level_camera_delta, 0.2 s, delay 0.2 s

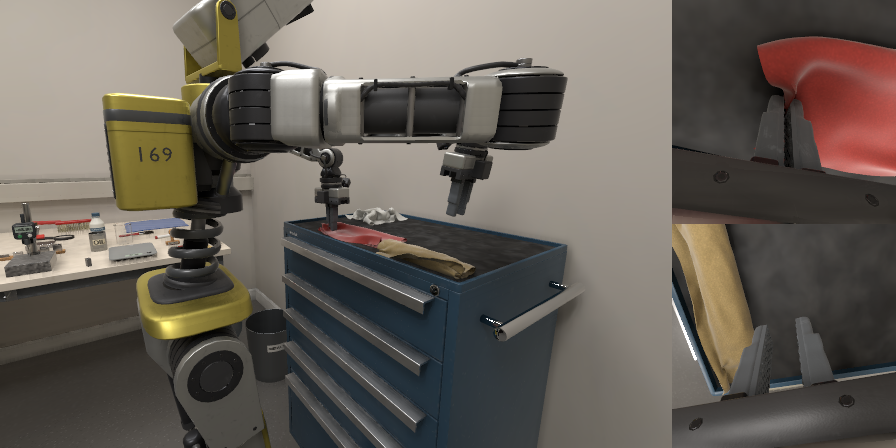R 264 107 690, -10 98 14, 80 0 60, 22. L -11 205 968, 3 100 -3, 67 -4 -74, 3. Base. Camera 614, 0 20 98, 100 0 0

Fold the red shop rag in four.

R500500500 L500497500500500500501 B500500500
